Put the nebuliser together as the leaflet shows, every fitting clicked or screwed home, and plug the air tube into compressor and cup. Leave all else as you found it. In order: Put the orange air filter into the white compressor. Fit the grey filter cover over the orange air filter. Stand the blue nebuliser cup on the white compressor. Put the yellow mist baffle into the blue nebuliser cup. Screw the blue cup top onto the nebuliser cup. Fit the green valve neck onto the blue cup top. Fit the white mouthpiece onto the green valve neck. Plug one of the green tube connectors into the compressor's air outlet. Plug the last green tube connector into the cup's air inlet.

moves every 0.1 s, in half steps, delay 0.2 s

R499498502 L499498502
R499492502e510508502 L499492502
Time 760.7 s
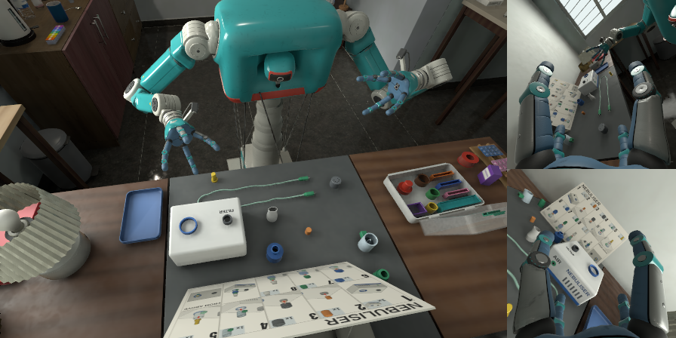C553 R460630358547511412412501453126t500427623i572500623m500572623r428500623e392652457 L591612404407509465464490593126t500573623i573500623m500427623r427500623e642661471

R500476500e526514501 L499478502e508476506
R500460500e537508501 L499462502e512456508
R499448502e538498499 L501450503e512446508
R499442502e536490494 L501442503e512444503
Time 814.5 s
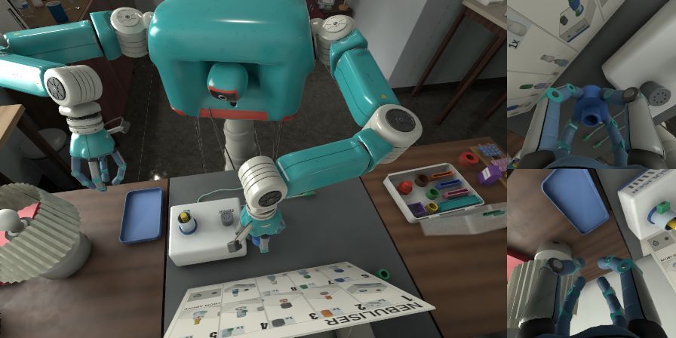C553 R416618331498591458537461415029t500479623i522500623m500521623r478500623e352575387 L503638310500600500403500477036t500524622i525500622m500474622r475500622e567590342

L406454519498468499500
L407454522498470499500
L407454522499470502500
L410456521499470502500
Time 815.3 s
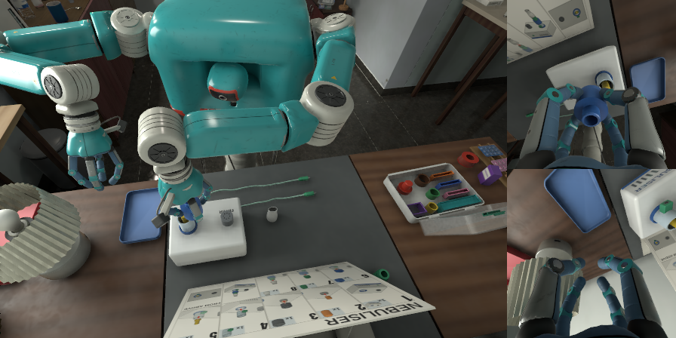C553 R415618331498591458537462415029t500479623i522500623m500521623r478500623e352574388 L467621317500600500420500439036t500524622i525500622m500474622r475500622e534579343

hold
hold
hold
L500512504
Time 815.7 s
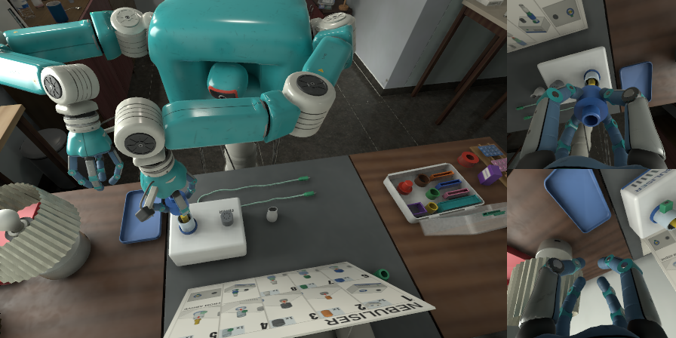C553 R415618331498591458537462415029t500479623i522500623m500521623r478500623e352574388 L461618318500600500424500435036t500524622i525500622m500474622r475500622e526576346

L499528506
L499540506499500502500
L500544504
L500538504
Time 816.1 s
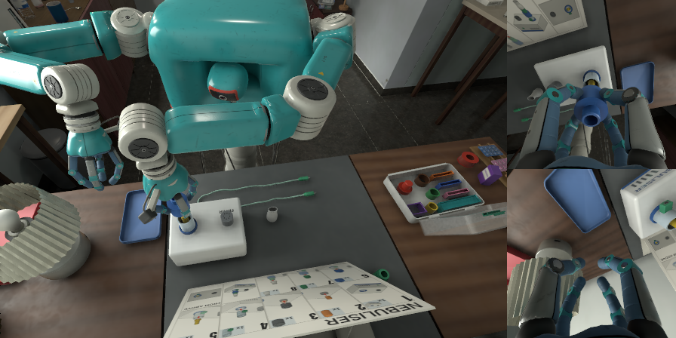C553 R415618331498591458537462415029t500479623i522500623m500521623r478500623e352574388 L461622318500600500424500435036t500524622i525500622m500474622r475500622e527578346

L498530504
L499524502
L502524501
L502522501
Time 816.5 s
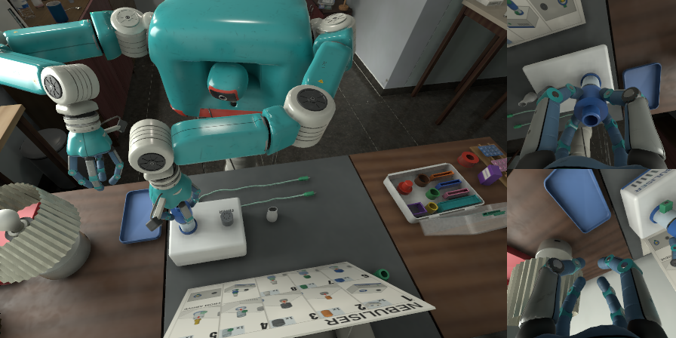C553 R415618331498591458537462415029t500479623i522500623m500521623r478500623e352574388 L461631319499600500424499435036t500524622i525500622m500474622r475500622e528582346

L499520502i460499472m500541470
L499520502
L502520501
hold
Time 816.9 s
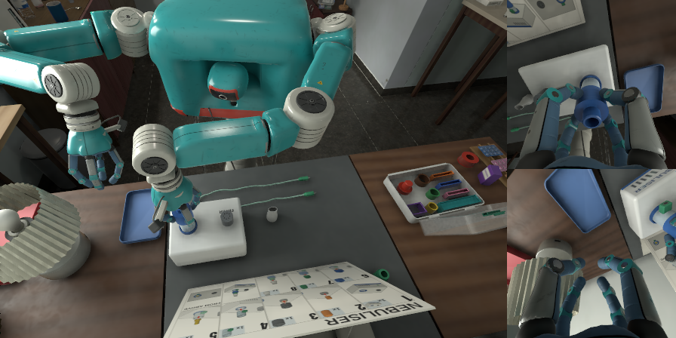C553 R415618332498591458537461415029t500479623i522500623m500521623r478500623e352574388 L461633319499600499425498434036t500524622i524500621m500474622r475500622e528584346

hold
L502516501
L502514501503508499500
L502514501503546499500e498514499
L499514502503586497500e499514502
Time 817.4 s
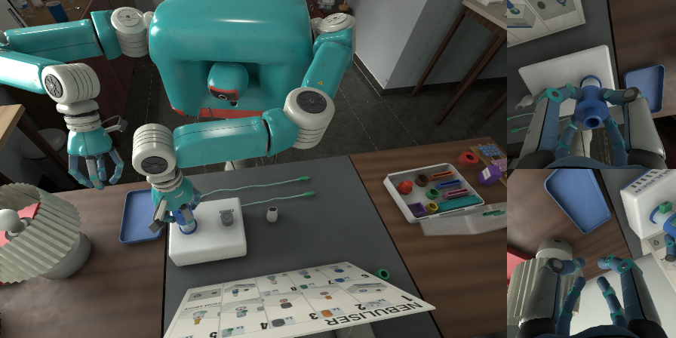C553 R415618331498591458537462415029t500479623i522500623m500521623r478500623e352575388 L461633319499600498424498435036t500524622i524500621m500474622r475500622e528584346

L499508506503606497500i459500469m500540471r540500471
L499508506503610497500
L500508504503612497500
L500508504502614496500
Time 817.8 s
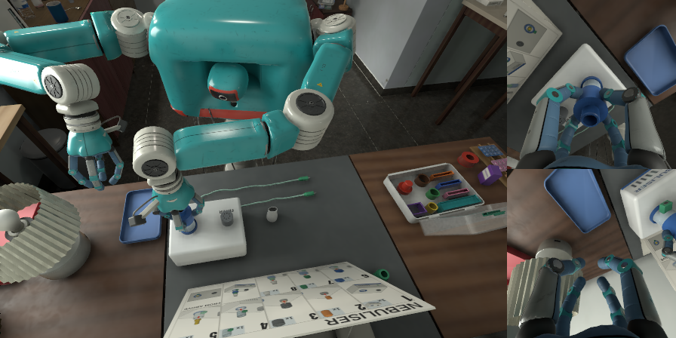C553 R415618331498591458537462415029t500479623i522500623m500521623r478500623e352575388 L461634318499600499400499499036t500524622i525500622m500474621r476500621e528585346

L500506504501614498500
L500506504501612498500
L500506504502612496500
L498506504502612496500
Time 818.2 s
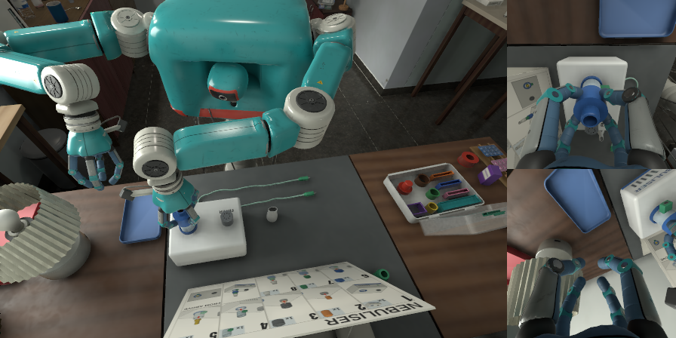C553 R415618331498591458537462415029t500479623i522500623m500521623r478500623e352575388 L461634318499600499424500565036t500524622i525500622m500474621r475500622e528584346

L498506504502612496500
L498506504501612498500e502510501
L498506504501612498500
L498506504502612496500
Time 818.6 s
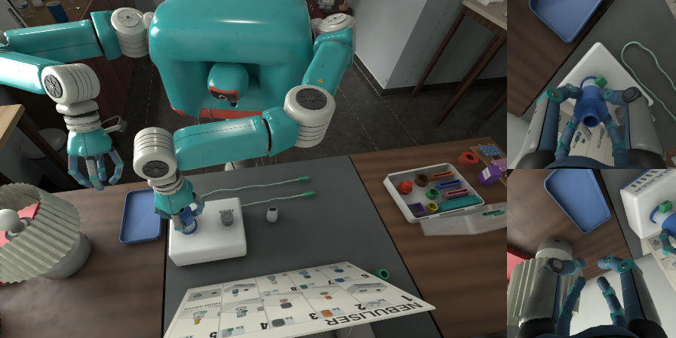C553 R415618331498591458537462415029t500479623i522500623m500521623r478500623e352574388 L461634318499600499505501600036t500524622i525500621m500474621r475500622e528583346

L498506504500612496500
L498506504501604498500
L498504504501568498500
hold
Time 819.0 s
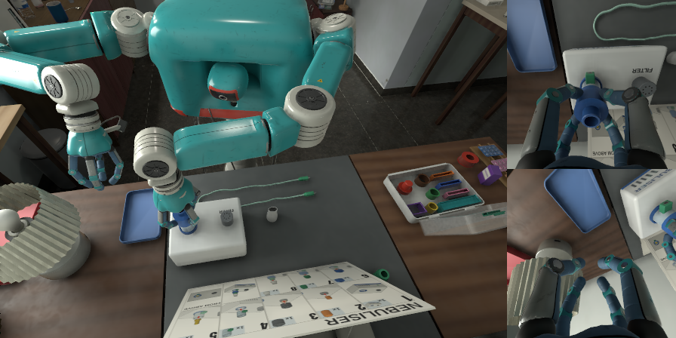C553 R415618331498591458537462415029t500479623i522500623m500521623r478500623e352574388 L462634318499600499574501567036t500524622i524500621m500474621r475500622e528582345

hold
L498504504500502500500
hold
hold
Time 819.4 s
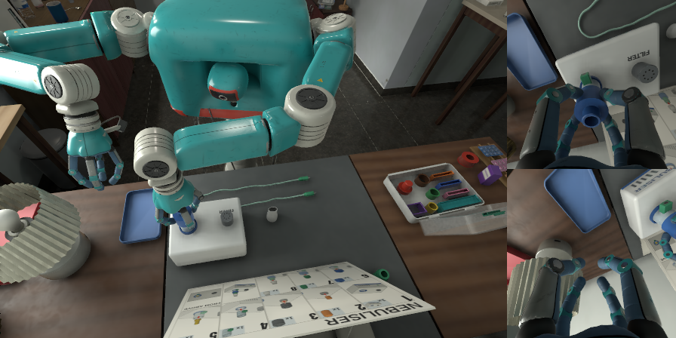C553 R415618331498591458537462415029t500479623i522500623m500521623r478500623e352575388 L462634318500600499581501558036t500524622i524500621m500474621r475500622e528582346

L498502504t500477487i467500479m501533481r533500480
L499500502t500492497i487500496m500513496r513500496
L501498503t500501500i500500501m500500501r500500501
L501496503500494500500t500502500i502500500m500498500r499500500
L502496501500460500500t500503500i503500500m500498500r498500500
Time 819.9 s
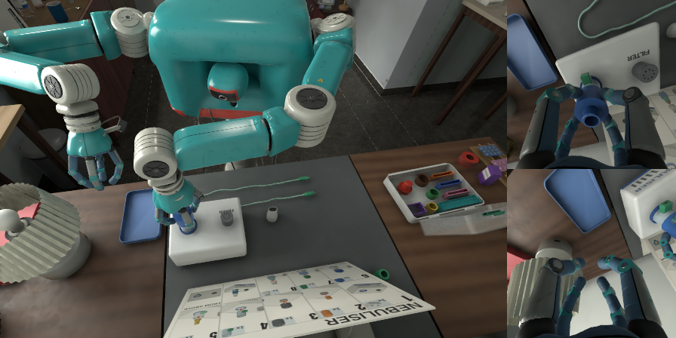C553 R415618331498591458537462415029t500479623i522500623m500521623r478500623e352575388 L462634318499600499582501558038t500525622i525500622m500473622r474500623e529582345

L502498501499422502500t500503500i503500499m500497499r497500499
L501498503499402502500t500506500i506500500m500494500r494500499
L502496501499398502500t500505501i506500501m500493501r494500500
L499496502499398502500t500504501m500496501
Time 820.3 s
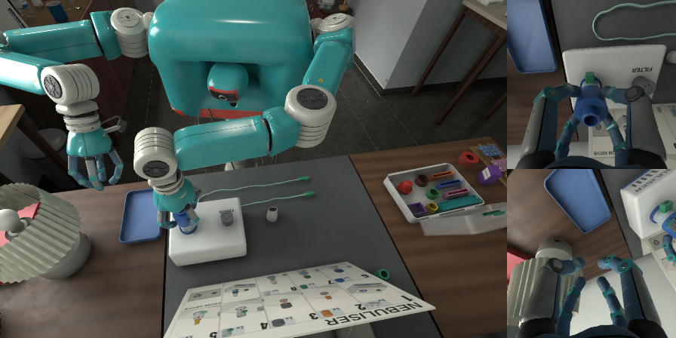C553 R415618331498591458537462415029t500479623i522500623m500521623r478500623e352574388 L462634318499600500546501589046t500529622i529500622m500470622r470500622e529582345

L499496502499398502500t500502501r498500501
L499496502499400502500e497510501
L502498501499400502500t500501500
L501498503499400502500
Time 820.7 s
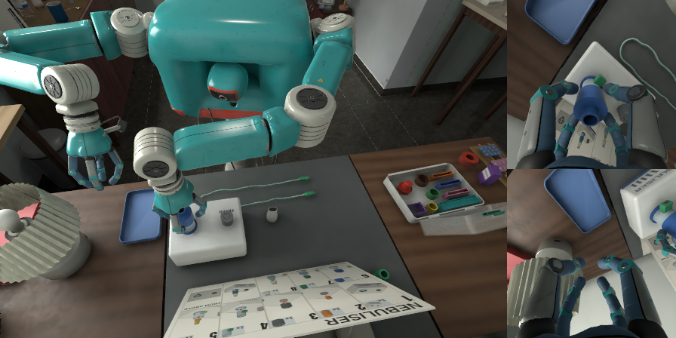C553 R415618331498591458537462415029t500479623i522500623m500521623r478500623e352574388 L462634318499600500474500597054t500533623i534500623m500465623r466500623e528583345

L499498502497398501500
L499496502497398501500
L501498503499398502500
L501498503498400504500
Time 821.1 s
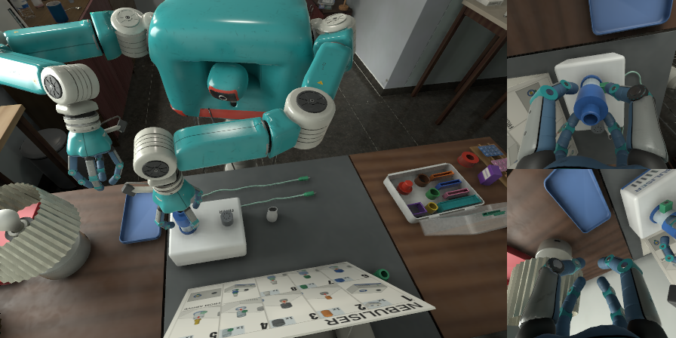C553 R415618331498591458537462415029t500479623i522500623m500521623r478500623e352574388 L462634318500600499415500553055t500534623i534500623m500465623r466500623e528584346

L499498502498400504500
L499496502499400502500
L499496502499398502500
L501496503499398502500
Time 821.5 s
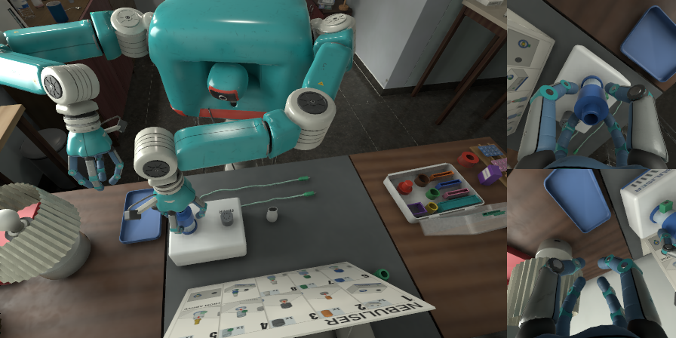C553 R415618331498591458537462415029t500479623i522500623m500521623r478500623e352574388 L462634318499600500402499483055t500534623i534500623m500465623r466500623e528584346

L501498503499398502500e497512501
L502498501499400502500
L499498502499406502500
L499498502499440502500
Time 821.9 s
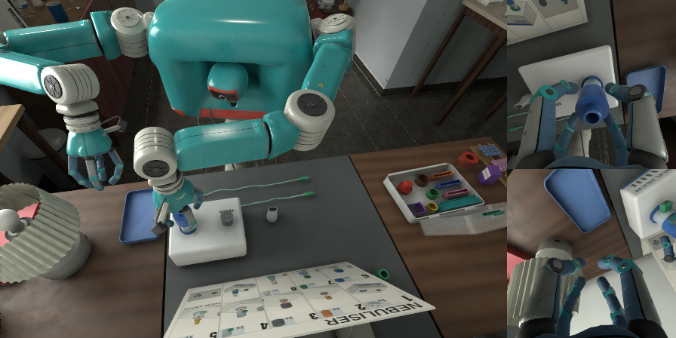C553 R415618331498591458537462415029t500479623i522500623m500521623r478500623e352574388 L462634318500600500433500426055t500534623i534500623m500465623r466500623e528585346

L499498502
hold
L502496501
Lt500496500i496500500m500504500r504500500
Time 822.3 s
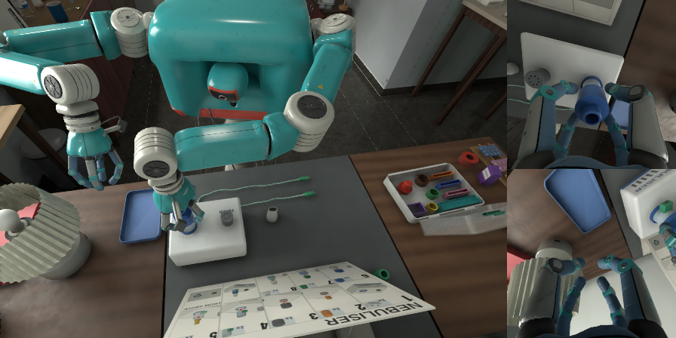C553 R415618331498591458537462415029t500479623i522500623m500521623r478500623e352574388 L462634318499600500463499407055t500534623i534500623m500465623r466500623e528586346

Lt500488500i488500500m500512500r512500500
Lt500488500r512500500
Lt500496499i494500499m500506499r506500499
Lt500487493i481500491m500519491r520500490
Lt500475485i466500478m500533479r535500477
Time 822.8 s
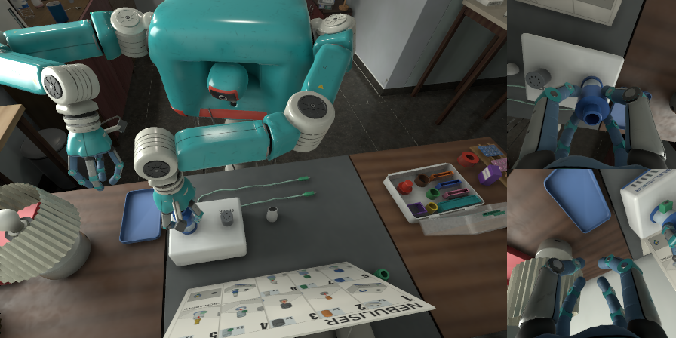C553 R415618331498591458537462415029t500479623i522500623m500521623r478500623e352574388 L462634318499600500462499407040t500527624i526500624m500473623r473500624e528586346

L499498502t500476487i469500481m500530482r533500480
L501504503t500475486i467500479m500532480r535500478
L501512503498506499500t500473484i463500475m500536476r538500474
L501512503501542498500t500470481i460500471m500539472r541500470
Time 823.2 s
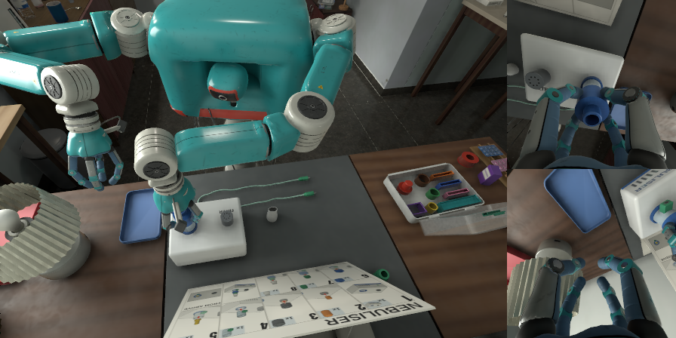C553 R415618331498591458537462415029t500479623i522500623m500521623r478500623e352574388 L462634318499600500462499407037t500525622i525500622m500475622r475500622e528586346

L501512503502584496500t500470482
L501510503502606496500m500538473
L501510503502608496500
L501510503502608496500
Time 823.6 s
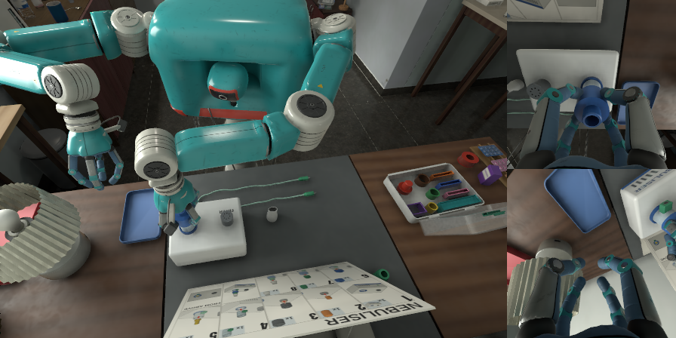C553 R415618331498591458537462415029t500479623i522500623m500521623r478500623e352574388 L462635318499600499429499429036t500525622i525500622m500476621r475500622e528585346

L501510503502610496500
L501510503502610496500
L501510503502610496500e502506501
L501510503502608496500e497510501
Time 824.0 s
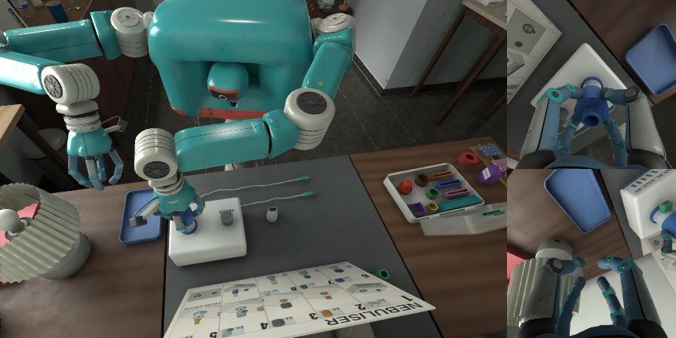C553 R415618331498591458537462415029t500479623i522500623m500521623r478500623e352574388 L462635318499600499400499500036t500525622i525500622m500475621r475500622e528584346

L503510503502610496500
L503510503502610496500
L503508503502610496500
L503508503500610496500
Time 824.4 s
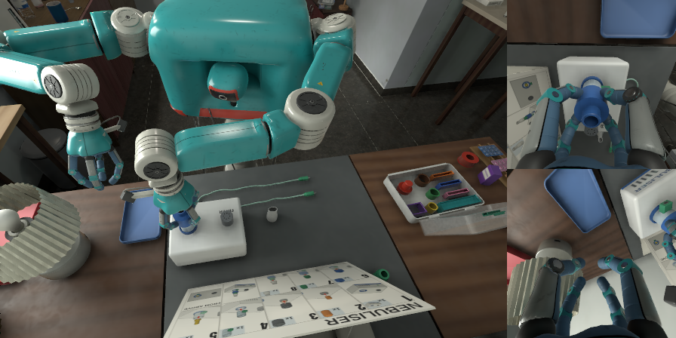C553 R415618331498591458537462415029t500479623i522500623m500521623r478500623e352574388 L462635318499600499423500564036t500525622i525500622m500475621r475500622e529584346

L503508503500606496500
L503508503500588496500
L503508503502570496500
L503508503501560498500
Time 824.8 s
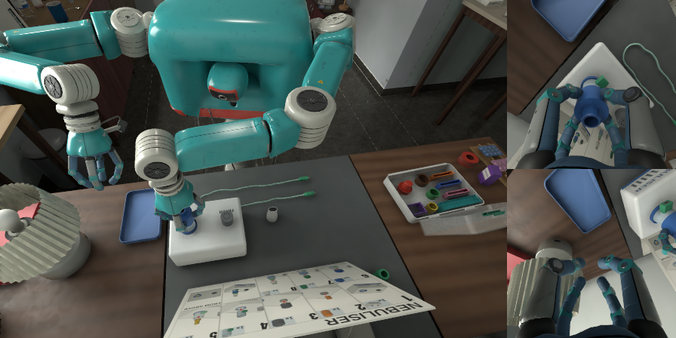C553 R415618331498591458537462415029t500479623i522500623m500521623r478500623e352574388 L461635318499600499491501600036t500525621i525500622m500475621r475500622e529583345

L503508503499554497500
L503508503499536497500
hold
hold
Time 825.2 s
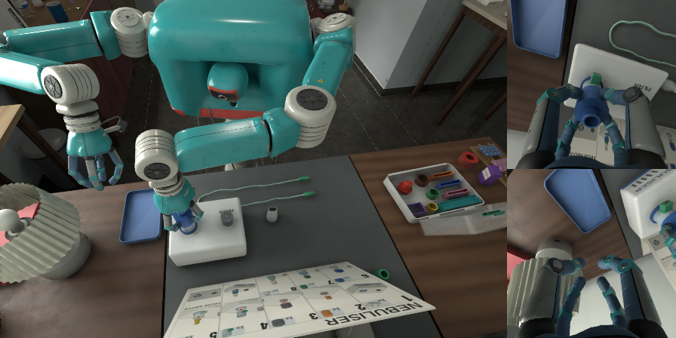C553 R415618331498591458537462415029t500479623i522500623m500521623r478500623e352574388 L461635318499600500538501592036t500525621i524500622m500475621r475500622e528582345

hold
L503508503499520497500
L503508503499534497500
L503508503501526498500
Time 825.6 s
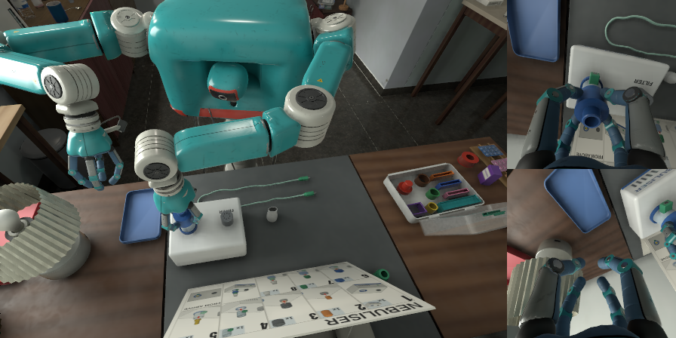C553 R415618331498591458537462415029t500479623i522500623m500521623r478500623e352574388 L461635318499600500542501591036t500525621i524500621m500475621r475500622e528582346

L503508503500512500500
hold
hold
L501502503t500477488i468501481m500532482r533501480
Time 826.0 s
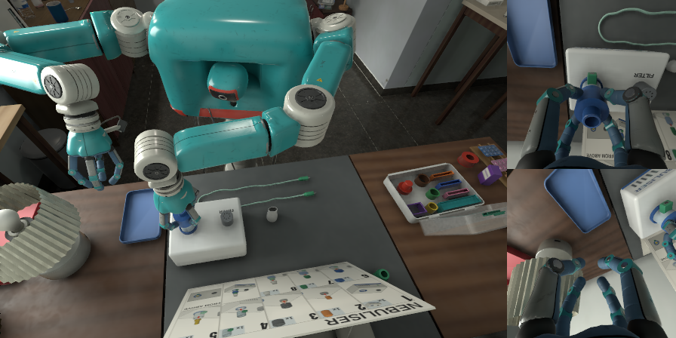C553 R415618331498591458537462415029t500479623i522500623m500521623r478500623e352574388 L461635318499600500553501585036t500525621i524500621m500475621r475500622e529582345

L501496503t500492497i488500496m500512496r513500496
L501494503t500501500i500500501m500499500r499500500
L501490503t500502500i502500500m500498500r498500500
L501480503t500503500i502500500m500498500r498500500
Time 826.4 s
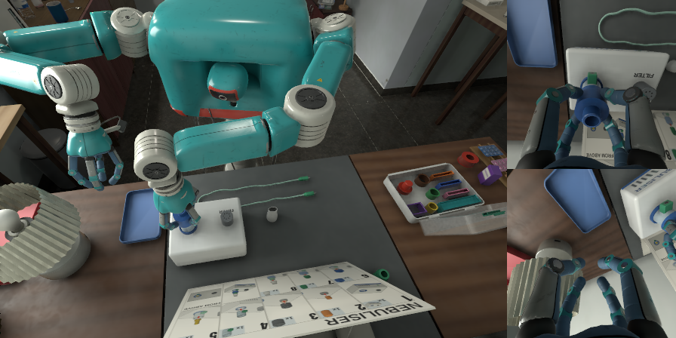C553 R415619331498591458537462415029t500479623i522500623m500521623r478500623e352574388 L461635318499600500553501584039t500526622i526500622m500474622r473500623e528582345

L504468502t500503499i503500499m500497499r497500499
L511450500498498499500t500507501i508500500m500493500r493500500e511480496
L522438499497494501500r493500500e524478491
L553440493495484502500t500505502i506500501m500494501
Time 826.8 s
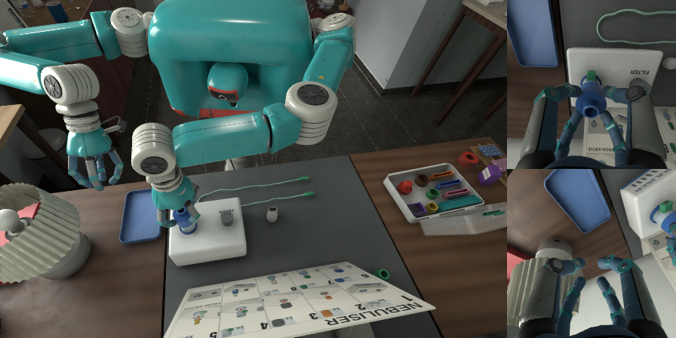C553 R415618331498591458537462415029t500479623i522500623m500521623r478500623e352574388 L462630318499600500555501584045t500529621i528500622m500471622r471500622e529580345

L586454488491474505500t500503501
L607470486490468507500i502500501
L610480483490466507500
L610496483489466506500i501500500
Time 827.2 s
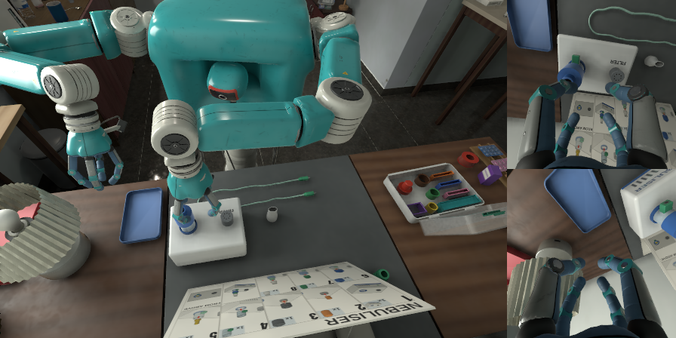C553 R415618331498591458537462415029t500479623i522500623m500521623r478500623e352574388 L475619316498600494542506590057t500535623i535500623m500465623r465500623e541576342

L609514485489466504500
L609526487491466505500r499500501
L607530486490466507500
L607532486489468506500
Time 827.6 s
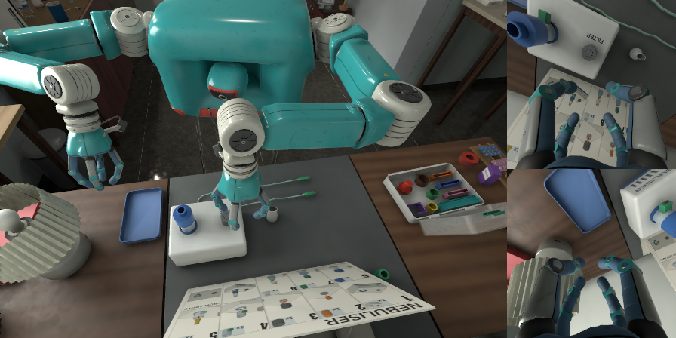C553 R415618331498591458537462415029t500479623i522500623m500521623r478500623e352574388 L499620313496599485518515597058t500536623i536500623m500464623r465500623e566576341

L609532485489468506500
L608532484491466505500
L605532485491466505500
L605534485489468504500
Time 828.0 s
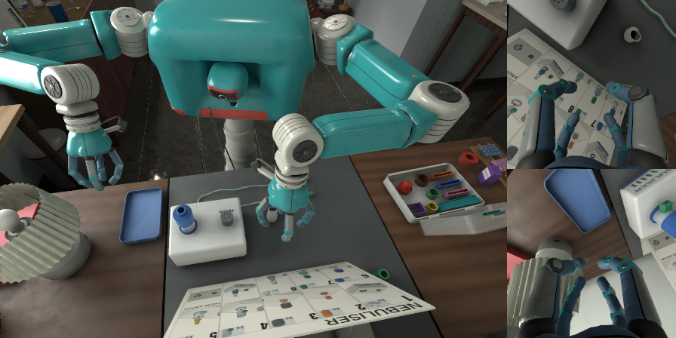C553 R415618331498591458537462415029t500479623i522500623m500521623r478500623e352574388 L526629309497597476489524597058t500536623i536500623m500464623r464500624e593581349

L607534486489468506500
L607532486489466506500
L608532484489466506500
L608534484489468506500
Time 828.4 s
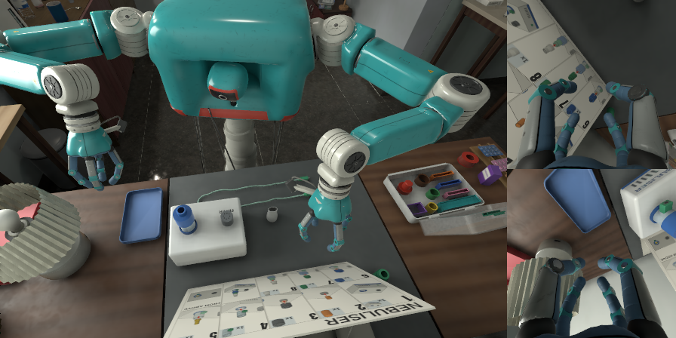C553 R415618331498591458537462415029t500479623i522500623m500521623r478500623e352574388 L549636306501595468465530589058t500536623i536500623m500464623r464500624e609584361

L607534486490468507500
L600530488491468505500
L592528486491470505500
L570522490492478503500
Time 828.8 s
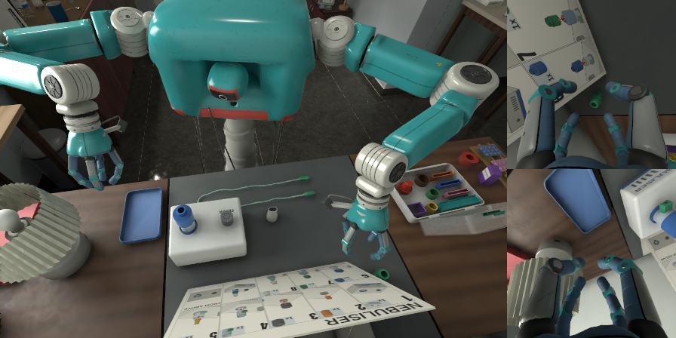C553 R415618331498591458537462415029t500479623i522500623m500521623r478500623e352574388 L569643303505592462446534577058t500536623i536500623m500464623r464500624e618584370

L551514494495486502500
L525504498497492501500
hold
hold
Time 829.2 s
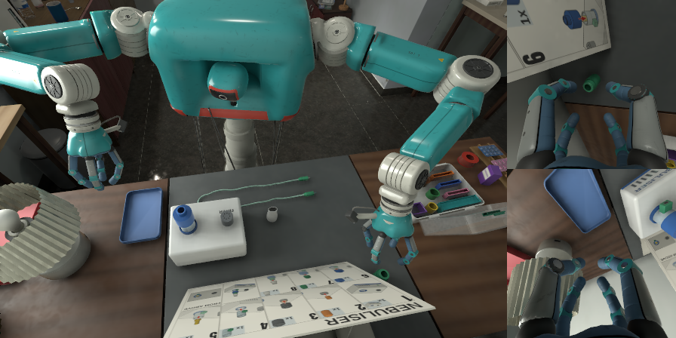C553 R415618331498591458537462415029t500479623i522500623m500521623r478500623e352574388 L583647302509591459434536566058t500536623i536500623m500464623r464500624e623584377

hold
hold
hold
L497498501
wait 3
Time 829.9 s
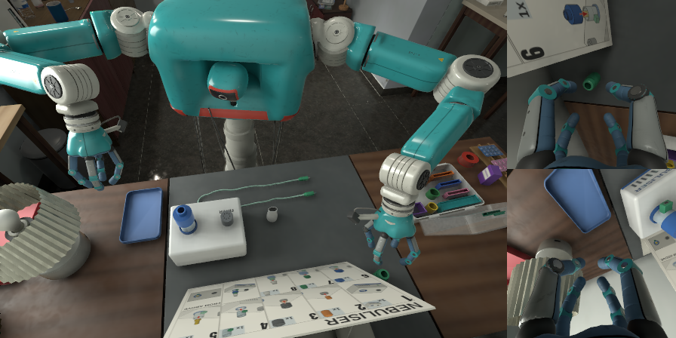C553 R415618331498591458537462415029t500479623i522500623m500521623r478500623e352574388 L583647301509591459434536566058t500536623i536500623m500464623r464500624e623585377

L503504493510498502500t500495500i495500500m500505500r506500500
L506512483523498503500
L505520474532496506500t500495500i495500500
L506524472536496507500t500496499i495500499m500505499r506500498
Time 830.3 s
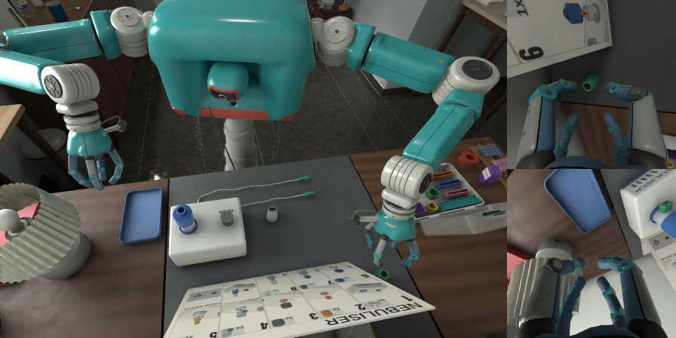C553 R415618331498591458537462415029t500479623i522500623m500521623r478500623e352574388 L583648300508593463433532567054t500534623i534500623m500466623r466500624e623585376

L506524472538496508500t500491497i487500496m500512496r513500495
L506526472536496507500t500500499i499500500m500501500r501500500
L504540480526496505500t500502501m500498501r497500501
L503554488516498503500
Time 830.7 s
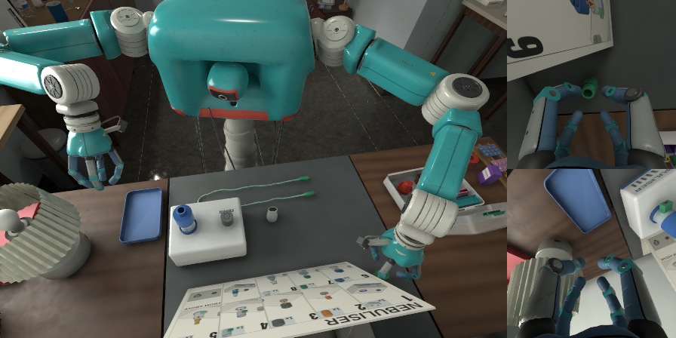C553 R415618331498591458537462415029t500479623i522500623m500521623r478500623e352574388 L584655294502600492430507571037t500526621i525500621m500475621r476500621e611590363

L503552497508498501500m500497501
L503538499
L500520500
hold
